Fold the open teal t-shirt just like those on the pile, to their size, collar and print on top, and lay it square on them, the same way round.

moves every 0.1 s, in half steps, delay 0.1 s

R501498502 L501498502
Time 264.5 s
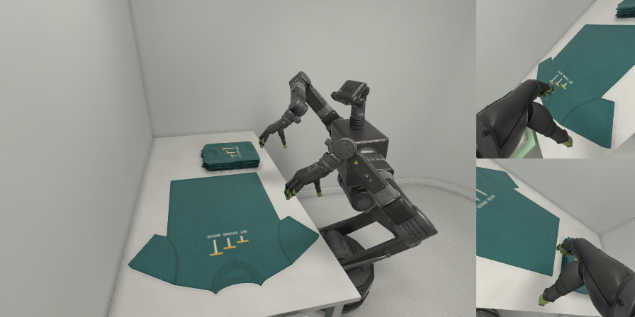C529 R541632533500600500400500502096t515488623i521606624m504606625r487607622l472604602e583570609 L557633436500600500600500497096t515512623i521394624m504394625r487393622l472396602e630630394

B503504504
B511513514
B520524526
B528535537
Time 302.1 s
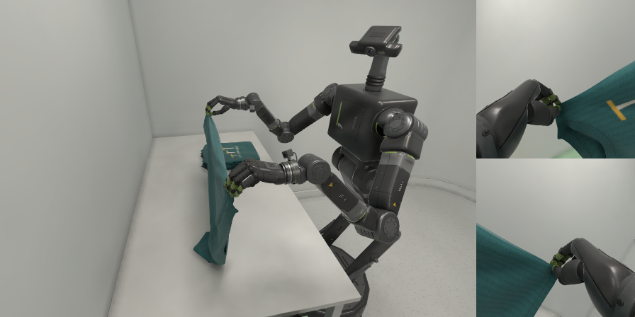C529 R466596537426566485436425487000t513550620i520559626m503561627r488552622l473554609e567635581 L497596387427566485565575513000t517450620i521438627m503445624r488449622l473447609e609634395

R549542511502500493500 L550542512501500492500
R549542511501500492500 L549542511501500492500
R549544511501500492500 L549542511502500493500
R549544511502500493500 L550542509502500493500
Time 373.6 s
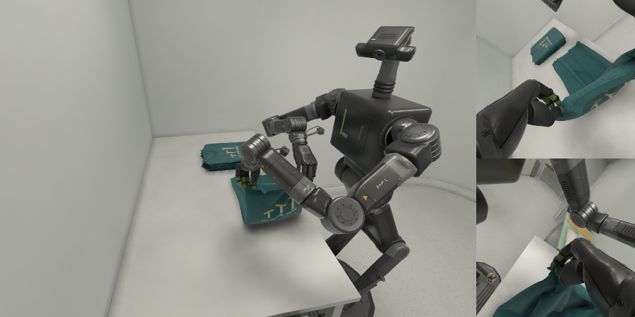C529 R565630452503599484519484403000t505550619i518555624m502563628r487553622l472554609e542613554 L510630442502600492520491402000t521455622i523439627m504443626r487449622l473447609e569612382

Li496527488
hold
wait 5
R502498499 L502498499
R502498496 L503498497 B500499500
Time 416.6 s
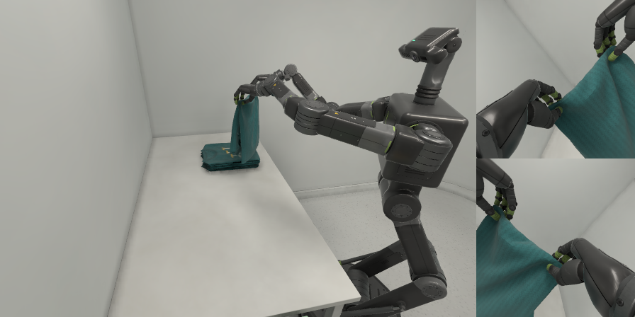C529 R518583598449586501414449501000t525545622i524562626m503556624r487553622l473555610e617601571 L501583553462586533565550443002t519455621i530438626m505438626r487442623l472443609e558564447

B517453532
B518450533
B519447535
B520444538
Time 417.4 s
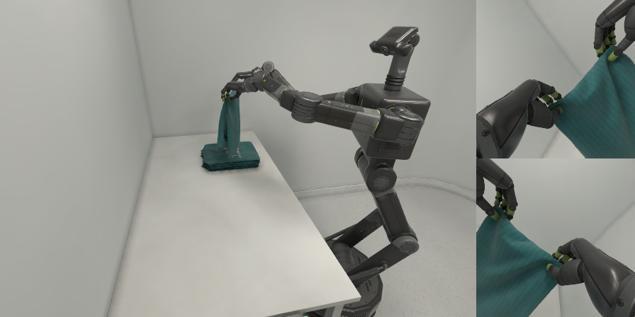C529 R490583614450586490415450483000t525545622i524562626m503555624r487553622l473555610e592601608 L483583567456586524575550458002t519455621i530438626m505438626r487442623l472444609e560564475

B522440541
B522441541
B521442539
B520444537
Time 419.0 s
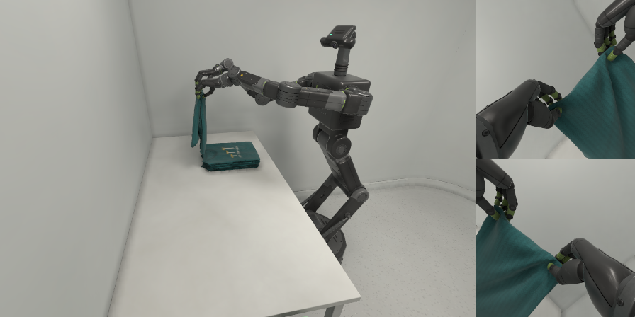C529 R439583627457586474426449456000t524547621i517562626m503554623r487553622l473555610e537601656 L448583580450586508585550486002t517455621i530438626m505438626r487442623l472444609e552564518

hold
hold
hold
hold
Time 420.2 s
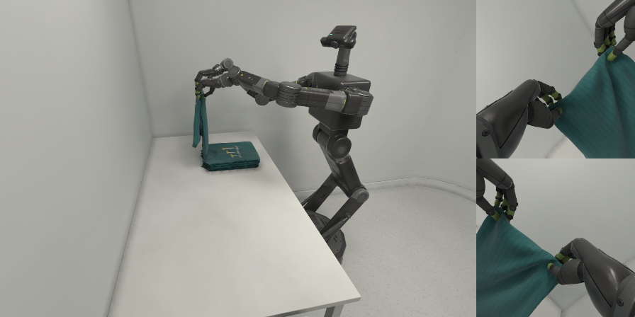C529 R439583627457586474426449456000t524547621i517562626m503554623r487553622l473555610e537601656 L448583580450586508585550486003t517455621i530438626m505438626r487442623l472444609e552564519

hold
hold
hold
hold
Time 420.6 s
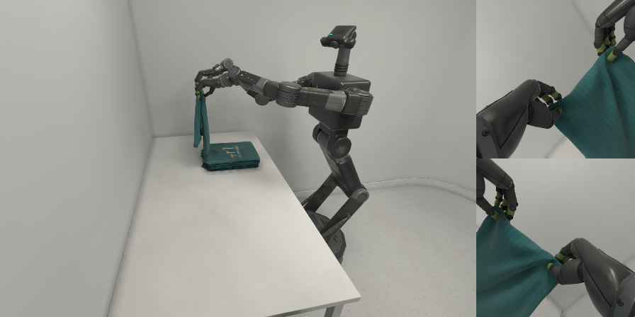C529 R439583627457586474426449456000t524547621i517562626m503554623r487553622l473555610e537601656 L448583580450586508585550486003t517455621i530438626m505438626r487442623l472444609e552564519

hold
hold
hold
hold
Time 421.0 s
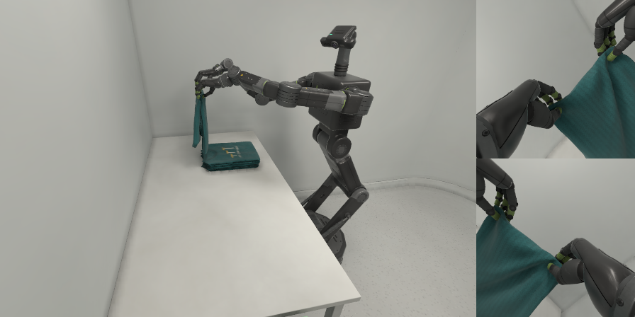C529 R439583627457586474426449456000t524547621i517562626m503554623r487553622l473555610e537601656 L448583580450586508585550486003t517455621i530438626m505438626r487442623l472444609e552564519

hold
hold
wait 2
R500500494 L500500494
R498502491 L498502491
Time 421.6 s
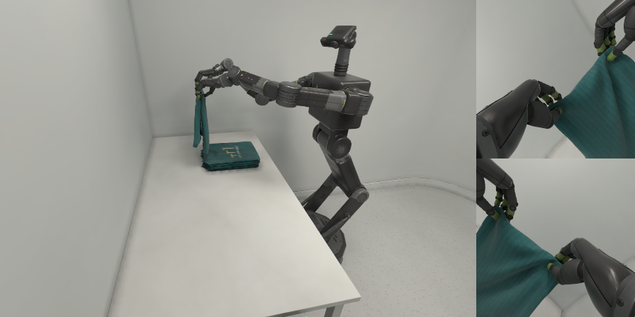C529 R439583627457586474426449456000t524547621i517562626m503554623r487553622l473555610e537601656 L448583580450586508585550486003t517455621i530438626m505438626r487442623l472444609e552564519

R494506490 L495506488
R492506488 L494506487
R491508487 L491508484
R493510485 L491510484
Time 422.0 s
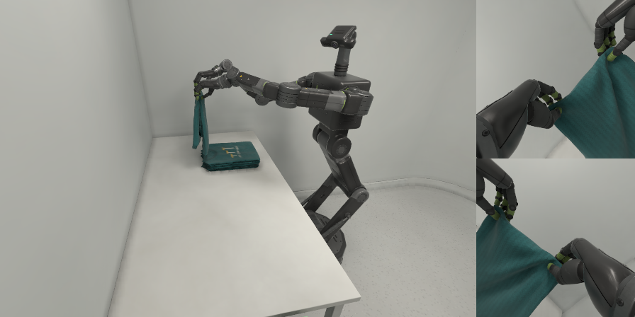C529 R438584625457586474426450456000t524547621i517562626m503554623r487553622l473555610e537601655 L447585578450586508585550486003t517455621i530438626m505438626r487442623l472444609e552565519

R491516484 L492514481500500500500
R490518482 L492518481
R490522482500502500500 L492522481
R491526484 L493526482
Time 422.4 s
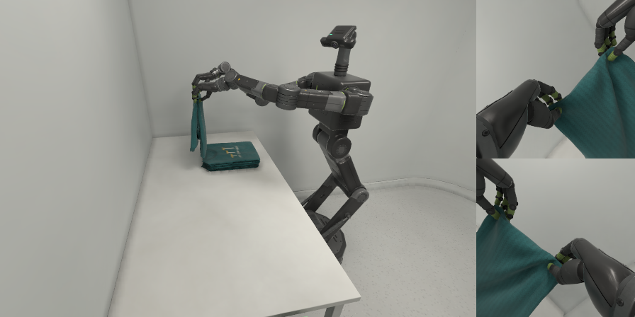C529 R435588622457586474426449456000t524547621i517562626m503554623r487553622l473555610e537602653 L444588575450586508585550486003t517455621i530438626m505438626r487442623l472444609e552567519

R497532487 L495530485
R501536492 L501536492500500500500
R507540496500500500500 L507540496
R511542501 L513542500
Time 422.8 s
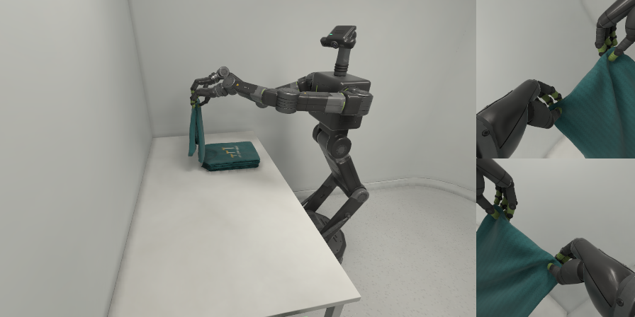C529 R434595620457586475425450456000t524547621i517562626m503554623r487553622l473555610e538605651 L442595572451587508585550486003t517455621i530438626m505438626r487442623l472444609e551571518

R517542501 L517544501
R520540501 L523542502e503520485
R527538503 L528538502
R532534504 L532532504
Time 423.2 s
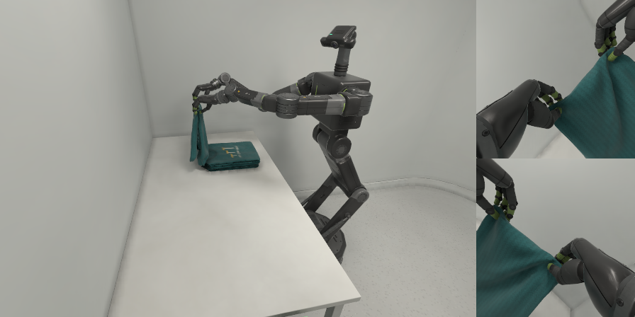C529 R436604620457586474426450456000t524547621i517562626m503554623r487553622l473555610e541612652 L445604573451587508585550486003t517455621i530438626m505438626r487442623l472444609e552576515

R539528506 L538528504
R542524506 L542526506
R543520508 L545522506501500502500
R545518506498500501500 L545518506
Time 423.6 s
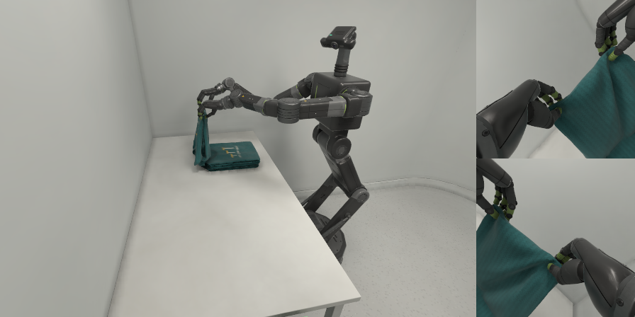C529 R443610622456586475426450456000t524547621i517562626m503554623r487553622l473555610e547620656 L451610574450586508585550486003t517455621i530438626m505438626r487442623l472444609e553579510

R546520508 L546520505
R545520506 L545518506
R543520508 L543522508501500502500e507514483
R542522506 L543524508
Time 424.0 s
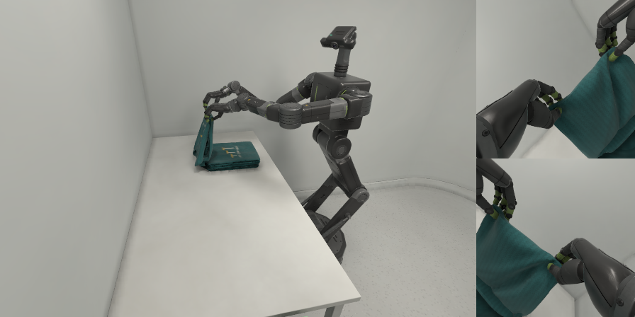C529 R451615623456586474426449457000t524547621i517562626m503554623r487553622l473555610e554627659 L460615576450586508585551486002t517455621i530438626m505438626r487442623l472444609e554583505

R542522506498498501500 L542524506
R542526506 L544526505
R542524506 L542524506498500501500
R541524507 L542524506
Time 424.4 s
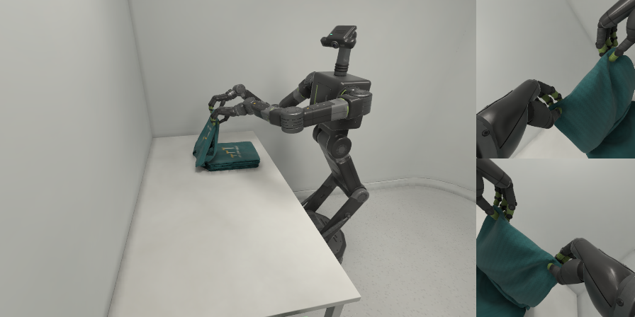C529 R459620625455585473427448457000t524547621i517562626m503554623r487553622l473555610e561633663 L468620577449586509584552486002t517455621i530438626m505438626r487442623l472444609e555587502

R542524506500500500500 L542526506
R542524506 L541526507e506518492
R542526506 L541526507501502502500e506516492
R541526507500500503500 L541524507
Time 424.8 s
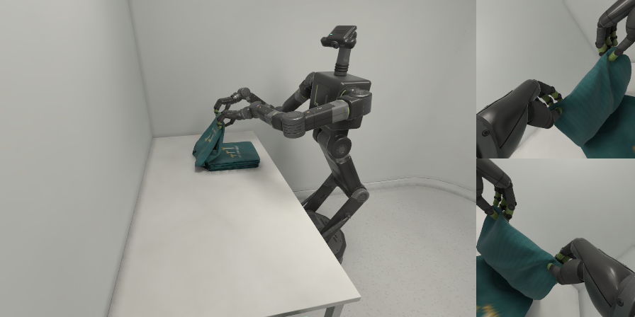C529 R467625627455585473427448457000t524547621i517562626m503554623r487553622l473555610e569638665 L476625579449585508584552486002t517455621i530438626m505438626r487442623l472444609e557591500

R541524507 L542526506
R541526504m501493497e542522503 L541528504
R539526506 L541528504
R539528506 L539526506
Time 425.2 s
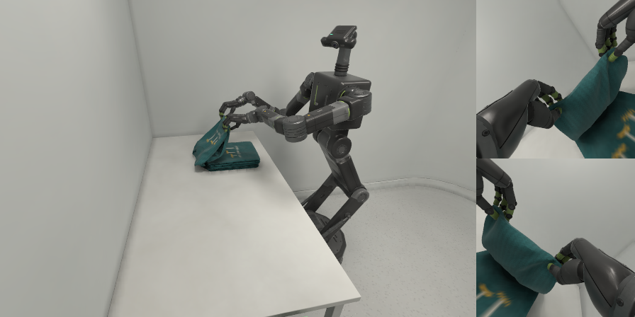C529 R475631628454585473427447457000t524547621i517562626m503554623r487553622l473555610e579642667 L484631581448585509584553485002t517455621i530438626m505438626r487442623l472444609e558596498

R539528506r500499500 L539526506501500502500
R539528506 L539528506e507520502
R539528506 L541530507
R539528506498500501500 L539528506
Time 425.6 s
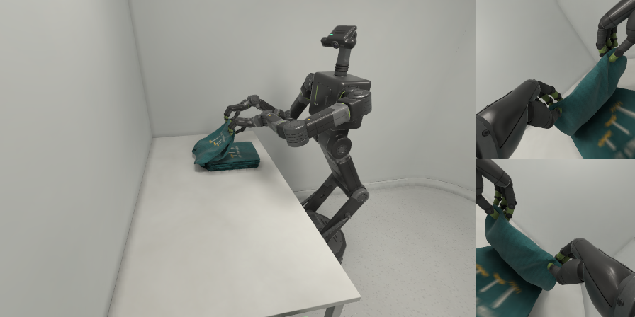C529 R483638630454585473427447457000t524547621i517562626m504554623r487552622l473554610e590646669 L492638582447585509583553486002t517455621i530438626m505438626r487442623l472444609e561601498

R539528506 L539530506498500501500
R539528506 L538528504
R536528506 L538528507501500502500
R536530506 L538530507501500502500e507522505
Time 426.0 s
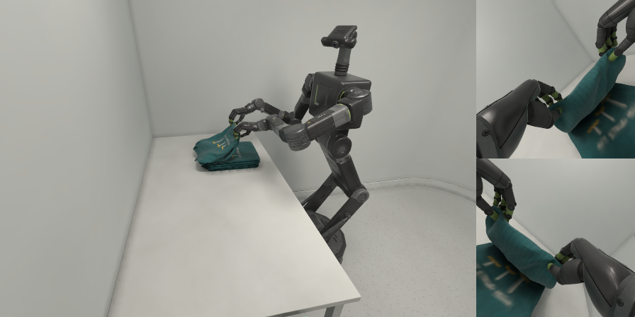C529 R490643631453584472428446457000t524547621i517562626m504554623r487552622l473555610e598648670 L498643583447584508583554485002t517455621i530438626m505438626r487442623l472444609e562606498

R536530506 L536532506
R536532506 L536530506
R536530506498500501500 L536530506
R536530506e549502495 L536532506501500502500
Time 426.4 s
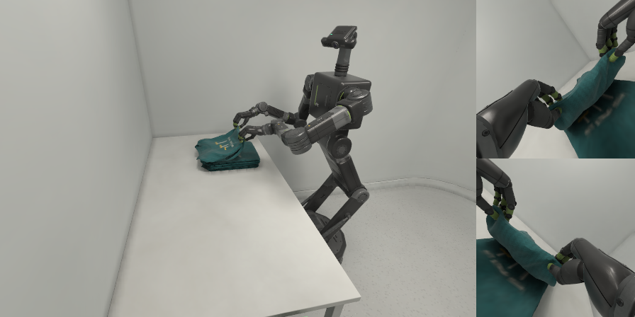C529 R497650633453584472428446457000t524547621i517562626m504554623r487552622l473555610e607649671 L505650585446584509583555486002t517455621i530438626m505438626r487442623l472444609e564610499

R535532504 L536532506
R532532504 L535532504
R531532505500500503500 L532532504e511522509
R531530505 L530532504500500503500e509520511
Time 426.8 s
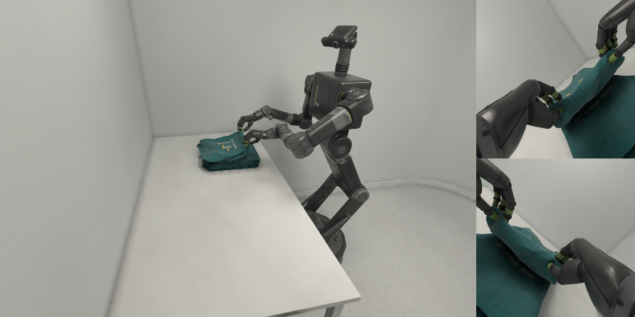C529 R503656634453584472428445458000t524547621i517562626m504554623r487552622l473555610e616649670 L512656586446583509582555486002t517455621i530438626m505438626r487442623l472444609e567616500

R528530505 L527530503
R524528503 L525528502
R523526502l500499500 L523524502
R520522501498500501500 L520524501501500502500
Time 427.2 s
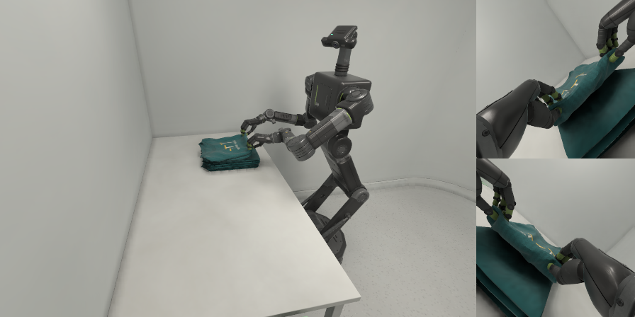C529 R509663635452583472429444458000t524547621i517562626m504554623r487552622l473554610e625647671 L518664587445583509582556486002t517455621i530438626m505438626r487442623l472444609e569621502

R518522503 L517522501
R515520503 L517520501
R514516501 L514516501
R511514501 L511514501e504506507
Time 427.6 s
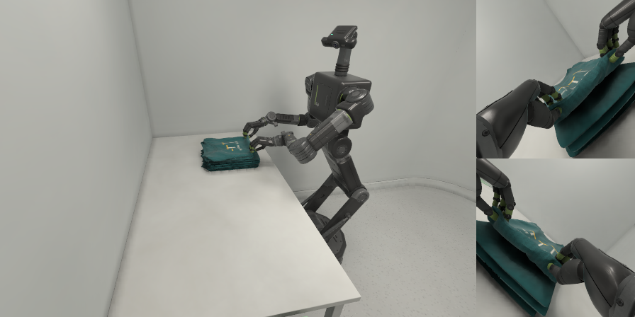C529 R512667636451582471429443458000t524547621i517562626m504554623r487552622l473554610e628647672 L521667588444582509581557486002t517455621i530438626m505438626r487442623l472444609e571624502

R510512499 L508512501501500502500e501504507
R507510499498500501500 L508510501
hold
hold
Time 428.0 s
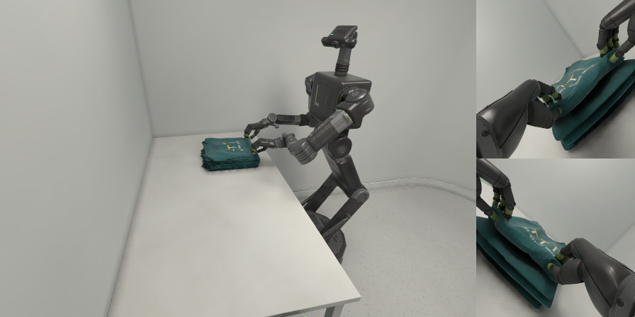C529 R514670636451582471429443458000t524547621i517562626m504554623r487552622l473554610e630646672 L523670588444582510581557486002t517455621i530438626m505438626r487442623l472444609e572625503

R502498499
hold
hold
hold
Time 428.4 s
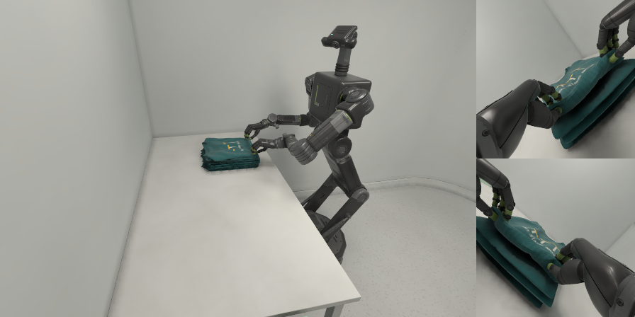C529 R515670636451582470429442459000t524547621i517562626m504554623r487552622l473554610e630646672 L523670589444582510581557486002t517455621i530438626m505438626r487442623l472444609e572625503

hold
R499500498 L499500498
hold
L499500498
L499498498
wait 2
R502502499500500503500 L502502499500500503500
R503504497500500506500 L503504497501500507500
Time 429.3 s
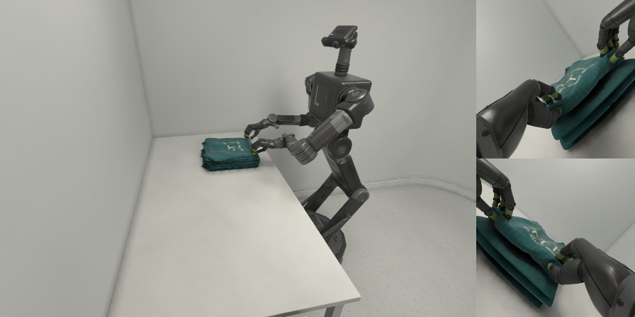C529 R514671636451582470429443459000t524547621i517562626m504554623r487552622l473554610e630646672 L523671589444582510581557486002t517455621i530438626m505438626r487442623l472444609e572625503

R503506497498500507500 L506508498502500509500
R503506497497500505500 L506506498501498507500i490523491m500514494
R503502497500500500500t496520489i502479492m501497498r500503500l499503500 L504504499499498498500t501479490i491518493m500511495r500501499l500498500
R503498497505500493500t493503499i503488497m501501501r500505500l500505500 L503500497498500491500t500498499i494511496m500505497r500498499l500495500
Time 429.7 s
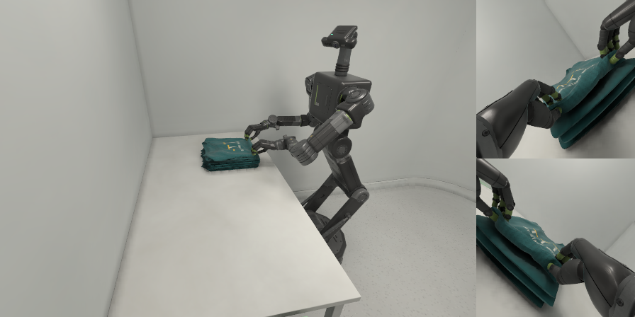C529 R515672636448579469432439459000t524547621i517562626m504554623r487552622l473554610e631646672 L524672589440579510578561487003t517455621i528437626m504438626r487443623l472444609e573627504

R503496497508500488500t491484503i503501499m500510502r501508499l500508500 L503496497498500486500t499514503i497500499m500498499r500493499l500491500
R504494499508502488500t490487503i503497499m500505502r500506500 L503496497498500486500t499512503i497502499m500501499r501496499l500495500
R504494499508502488500t491484501i502503499m500508501r500509500l500507500 L503496500498500486500t499516502i497494500m500495500r501493500l500492500
R506496498508500488500t495491500i501501499m500502500r500504500l500504500 L503496500497500487500t500508501i499497500m500498500r500497500l500497500
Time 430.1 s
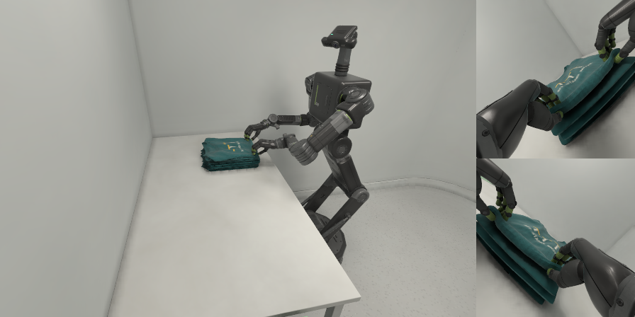C529 R516672636453584473427446457013t516534624i521561625m504561625r488560621l473562610e631646672 L525672589447584508583554486014t515467624i521438625m504437625r488437621l472436609e572626504

R504496499508500488500t499492500i500507500m500506500r500507500l500508500 L504494502498500486500t500507500i500493500m500494500r500494500l500493500
R504496499507500486500t502500500i500503500m500502499r500503500l500504500 L506496500498500486500t500503500i501498500m500498500r500498500l500498500e490488501
R503496497507500486500t502496500i500507501m500507500r500507500l500508500 L504496499498500486500t500505500i501495500m500495500r500495500l500494500
R503496497508500488500t501499500i500503500m500503500r500503500l500503500 L503496500498500486500t500502500i500498500m500498500r500498500l500498500
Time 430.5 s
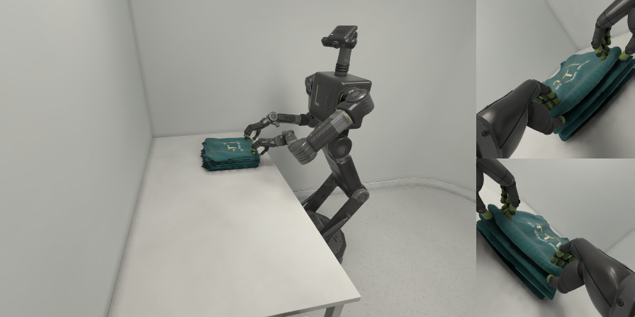C529 R517671637460589477424454455026t514526624i521566625m504566625r487567621l472569610e630646671 L526671589454589507588546486028t515475624i521432625m504432625r488432622l472430609e571624504

R506494498508500488500t500494500i500506500m500506500r500506500l500506500 L506494500497500484500t500504500i500495500m500495500r500494500l500495500
R507492499510500484500t500498500i500502500m500502500r500502500l500502500 L508494501497500481500t500502500i500498500m500497500r500497500l500498500
R508490501511500482500t501494500i500506500m500505500r500506500l500506500 L508492501497500481500t500505500i500495500m500494500r500495500l500495500
R510492499511500482500t501498500i500502500m500502500r500502500l500502500 L507492502497500481500t500502500i500498500m500498500r500498500l500498500
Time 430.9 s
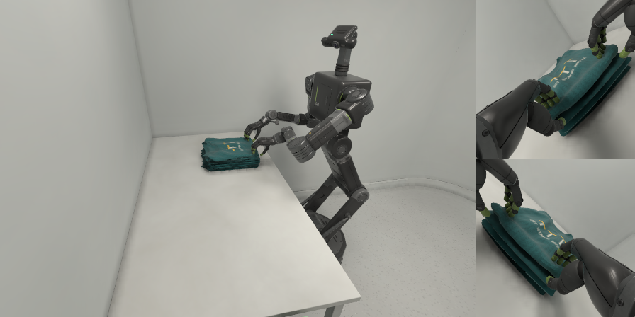C529 R519671637469593482420464453035t514522624i521572625m504572625r487572622l472575610e627647671 L527671589465593505592536485036t515479624i521428625m504428625r488427622l472425609e570622504

R509494498510500484500t500494500i500506500m500506500r500506500l500505499 L508492501497500481500t500505500i500495500m500495500r500495500l500495500
R509490498510500484500t500498500i500502500m500502500r500502500l500502499 L508492501497500481500t500502500i500498500m500498500r500498500l500498500
R511486501508500485500t500494500i500505500m500505500r500505500l500505500 L511486501497500484500t500505500i500495500m500495500r500495500l500495500e487484503
R514480504506500489500t500498500i500502500m500502500r500502500l500502500 L514480501497500487500t501502500i500498500m500498500r500498500l501498500
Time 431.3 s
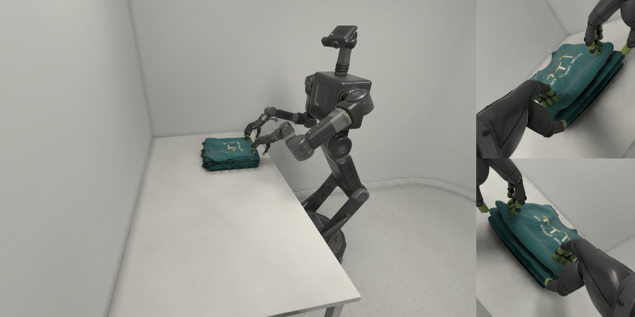C529 R521670637480597489416477451045t515517624i521577625m504577625r487578622l472579609e622647673 L530670590477597503596523484045t514483624i521423625m504423625r488422622l472421609e568621505

R514476504505500490500t500495500i500505500m500505500r500505500l500504500 L516476500498500489500t501505500i500495500m500496500r500495500l501495500
R514474504506500492500t500498500i500502500m500502500r500502500l500502500 L517476498499500490500t500502500i500498500m500499500r500498500l500498500
R514476504506500492500t500495500i500505500m500504500r500505500l501503500 L516476497499500490500t500505500i500495500m500495500r500496500l500496500
R513474502505500490500t500498500i500502500m500502500r500502500l500502500 L513474497499500490500t500502500i500498500m500498500r500499500l500499500
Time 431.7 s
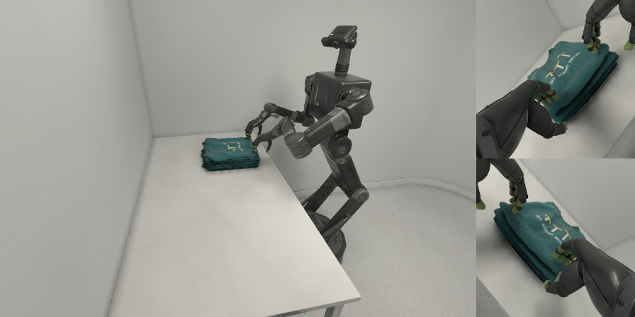C529 R524666638487599493415485450053t515513624i521581625m504581625r487582622l472584609e620646676 L533666590485599502598515484053t515487624i521419625m504419625r487418622l473416609e566618505

R505466506503502492500t500495500i499505500m500505500r500505500l501503500 L506466492498498491500t500506500i500495500m500495500r500495500l501498500
R496458511503504495500t500498500i499502500m500502500r500502500l500502500 L501458486498496494500t500502500i500498500m500498500r500498500l500498500
R493454514502506496500t500494500i500505500m500505500r500505500l500505499 L498454483499494496500t500506500i500495500m500494500r500494500l500494499e488476492
R492452512502506496500t500498500i500502500m500502500r500502500l500503500 L499454480500492494500t500502500i500498500m500498500r500498500l500497500
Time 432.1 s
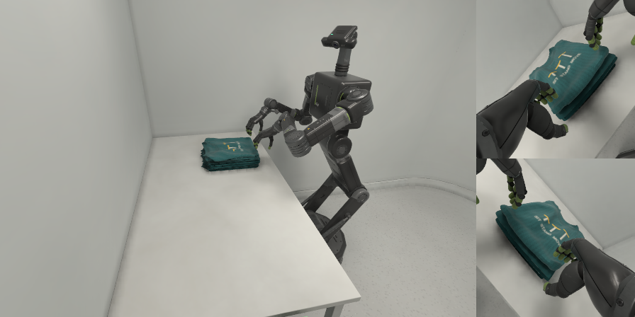C529 R525659641492600497413491451062t515509624i521586625m504585625r487586622l473587609e614644679 L535658588491600501599509486062t515492624i521415625m504415625r487414622l473412609e564614504

R494452511502506496500t500494500i500505500m500506500r500505500l500506499 L497452481500492494500t500506500i500494500m500494500r500494500l500495499
R492452512503508495500t500498500i500502500m500502500r500502500l500501500 L499454480499494496500t500503500i500497500m500498500r500498500l500498499
R487454516503508495500t500494500i500506500m500506500r500506500l500504498 L493454477499492496500t500506500i500494500m500494500r500494500l500496498
R482454518502510496500t500497500i500502500m500502500r500502500l500502499 L492456472499490496500t500503500i500498500m500497500r500497500l500497499
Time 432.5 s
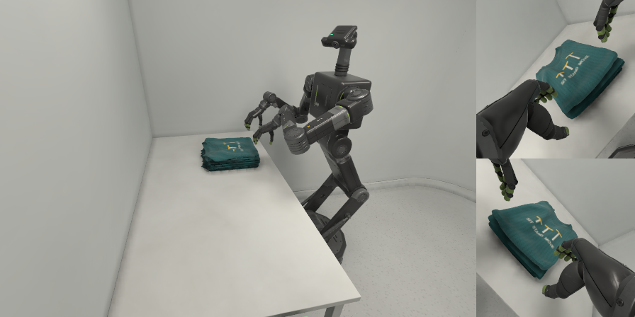C529 R524651643495600498411494455071t515504624i521590625m504590625r487591622l473592608e609642682 L534650585494600500599506490072t515497625i521409625m504410625r487409622l473408608e563611503

R479458518502510496500t500494500i500506500m500506500r500506500l500506498 L488458471500490494500t500505500i500495500m500494500r500494500l499493497
R479456518502510496500t500497500i500502500m500502500r500502500l499504498 L488458471500490494500t500503500i500497500m500497500r500497500e492474488
R479456518503510495500t500494500i500506500m500506500r500506500l499507497 L488456471500490494500t500505500i500495500m500495500r500495500l499494497
R483458517502510496500i500504500 L489460472499492496500
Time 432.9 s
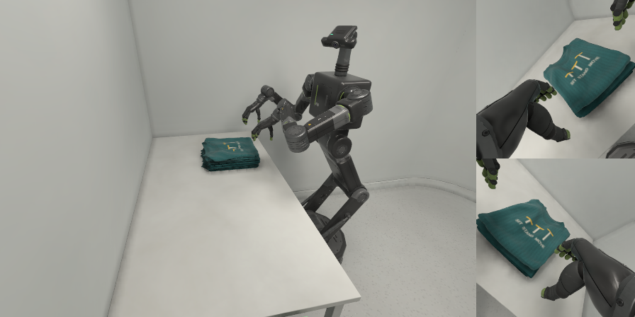C529 R520642647498600499408498461082t515498624i521595626m504595625r487596622l473594607e599639685 L532642580498600500600502497083t515502625i521404626m504404625r487403622l473406607e562607500

R489472512 L494474481
Re487498498 L498488491499498498500
L503496497500498500500
hold
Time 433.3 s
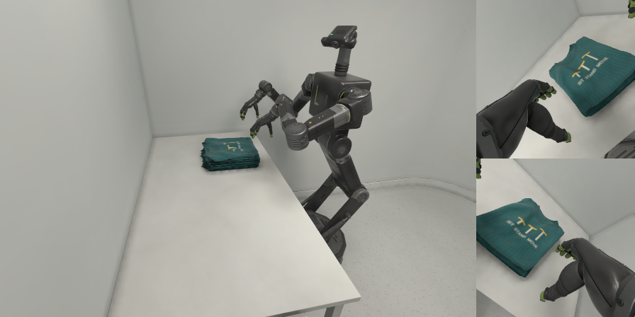C529 R517637650500600500406500465091t515494624i521600625m504599625r487600622l472598606e593636686 L531637576500600499600500501090t515506624i521401626m504401625r487400622l473404607e561604499

L502498499
B496500500
B485500500
B470500500
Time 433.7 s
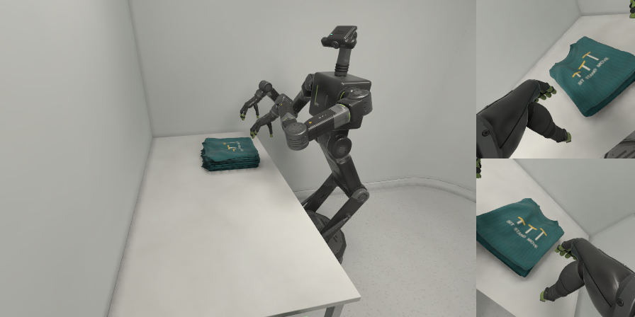C529 R517637650500600500406500465091t515494624i521600626m504599625r487600622l472598605e594637686 L531637576500600500600500501090t515506624i521401626m504401625r487400622l473404606e562604499

B458500499
R516492500501500502500 B452500499
B451500499
B458500500
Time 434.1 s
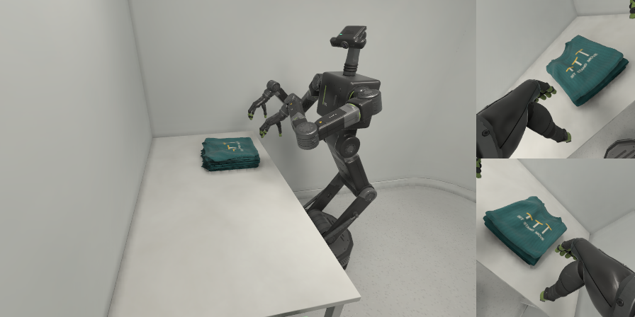C529 R534637653500600500406500465091t515494624i521600626m504599625r487600622l472598605e610637689 L547636580500600500600500501090t515505624i521401626m504401625r487400622l473404606e577604502

B471500500
B488500500
hold
hold
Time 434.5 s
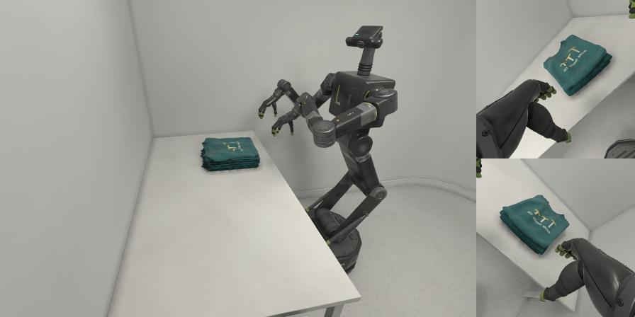C529 R548636656499600501406499465091t515494624i521600626m504599625r487600622l472598605e622636692 L561636582499600499600501501090t515505624i521401626m504401625r487400622l473404606e590604505

hold
hold
hold
hold
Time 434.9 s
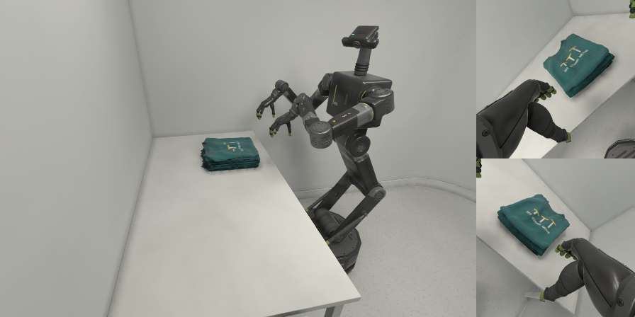C529 R545637656500600501406500465091t515494624i521600626m504599625r487600622l472598605e622636692 L559637582500600500600500501090t515505624i521401626m504401625r487400622l473404606e590604505

hold
hold
hold
hold
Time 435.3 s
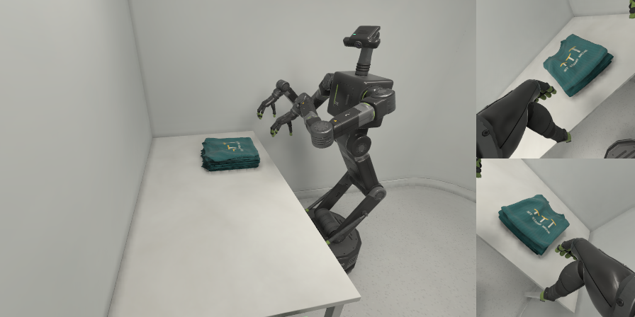C529 R546636656500600501406500465091t515494624i521600626m504599625r487600622l472598605e622636692 L559637582500600500600500501090t515505624i521401626m504401625r487400622l473404606e590604505

hold
hold
hold
hold
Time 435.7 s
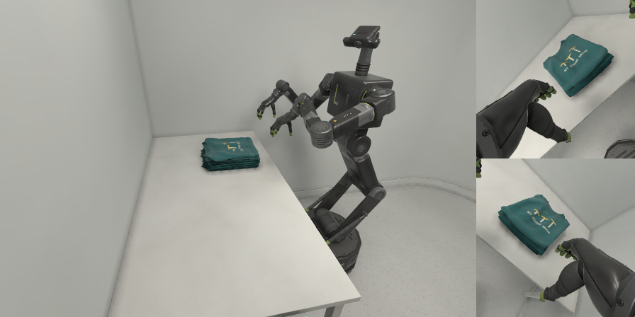C529 R546637656500600501406500465091t515494624i521600626m504599625r487600622l472598605e622636692 L559637582500600500600500501090t515505624i521401626m504401625r487400622l473404606e590604505

hold
hold
hold
hold
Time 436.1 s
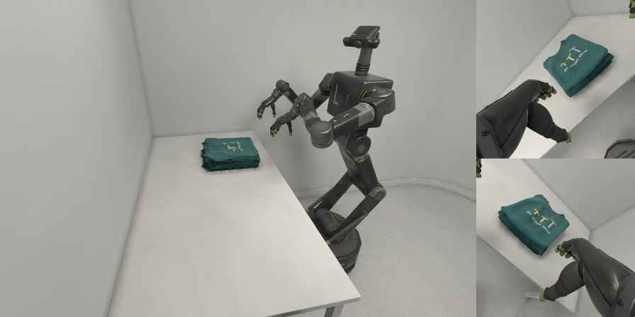C529 R546637656500600501406500465091t515494624i521600626m504599625r487600622l472598605e622636692 L559637582500600500600500501090t515505624i521401626m504401625r487400622l473404606e590604505

hold
hold
